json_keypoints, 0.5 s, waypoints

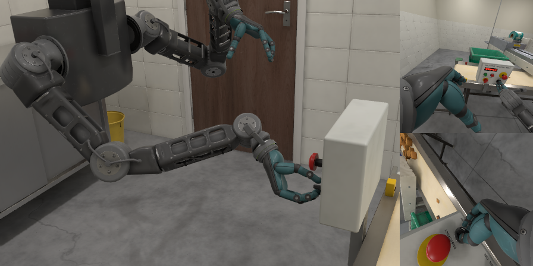R 753 -100 936, 100 -1 1, 0 -50 -87, 14, tips 15 31 125, 21 63 125, 4 56 126, -13 53 122. L 461 200 1148, 19 -62 -76, -96 -29 -1, 96, tips 15 12 123, 21 -106 124, 4 -106 125, -13 -107 122. Base. Camera 997 -997 1482, -47 78 -40, 87 49 -6
{"right": {"points": [633.2, -99.2, 935.3, 753.1, -91.8, 950.8, 753.2, -108.6, 921.3], "thumb": [15.3, 30.7, 124.6], "index": [21.1, 63.2, 125.1], "middle": [4.0, 56.3, 126.3], "ring": [-12.6, 53.4, 122.2]}, "left": {"points": [437.6, 273.9, 1240.0, 405.6, 183.0, 1148.0, 516.5, 216.9, 1148.9], "thumb": [15.0, 12.0, 123.1], "index": [21.1, -105.6, 124.2], "middle": [4.0, -106.2, 125.3], "ring": [-12.6, -106.9, 121.5]}, "base": [0.0, 0.0, 0.000]}

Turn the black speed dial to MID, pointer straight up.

{"right": {"points": [633.6, -98.8, 936.2, 753.5, -94.8, 945.8, 753.6, -104.7, 928.5], "thumb": [16.5, 52.4, 117.3], "index": [20.8, 51.4, 122.0], "middle": [4.7, 48.3, 121.8], "ring": [-12.7, 52.2, 121.4]}, "left": {"points": [437.8, 274.0, 1240.1, 405.8, 183.0, 1148.1, 516.7, 216.9, 1149.1]}, "base": [-0.3, 0.0, 0.000]}
